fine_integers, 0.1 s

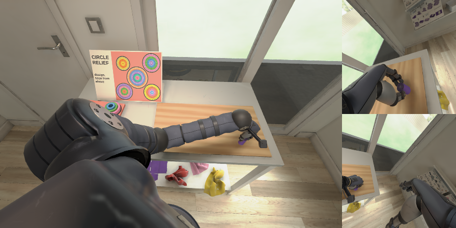R 499 -101 450, 0 0 -100, 100 0 0, 96, tips 15 -12 123, 21 106 124, 4 106 125, -13 107 122, -28 104 102. L 586 90 89, 0 0 -100, -97 25 0, 19, tips 15 -30 124, 24 -64 126, 6 -64 125, -10 -41 57, -22 -41 52. Base. Head 49 52. Camera 100 57 712, 40 47 -79, 75 -66 0
49875,-10073,44976,-22214,-22213,6,9600,1496,-1194,12309,2111,10564,12424,395,10617,12530,-1254,10667,12163,-2815,10435,10223,58591,9003,8889,-19208,24854,25,1864,1488,-3020,12417,2382,-6411,12560,591,-6358,12496,-1019,-4115,5673,-2166,-4095,5157,0,0,0,8557,9059

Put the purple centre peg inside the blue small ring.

49871,-10069,44979,-22215,-22215,4,9600,1493,-1193,12310,2112,10562,12425,393,10616,12531,-1256,10666,12164,-2816,10434,10224,58520,9207,8873,-19207,24857,34,378,1595,-4400,12028,2282,-5611,12260,582,-5757,12286,-1019,-4315,5573,-2153,-4162,5084,-4,19,-2,8553,9059
